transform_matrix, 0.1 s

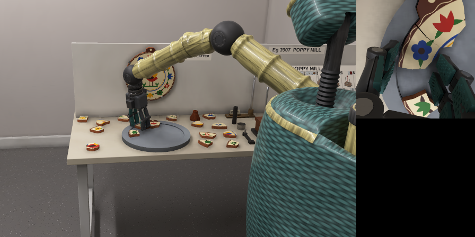R 935 24 42, 4 -16 -99, -96 -28 1, 56. Base. Camera -505 822 711, 76 -53 -36, -56 -83 4
matrix: 0.280 -0.959 0.041 0.935 -0.945 -0.283 -0.162 0.024 0.167 0.007 -0.986 0.042; gripper: 0.056
base: 0.000 0.000 0.000

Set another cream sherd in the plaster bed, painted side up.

matrix: 0.280 -0.959 0.041 0.935 -0.945 -0.283 -0.163 0.025 0.168 0.007 -0.986 0.043; gripper: 0.065
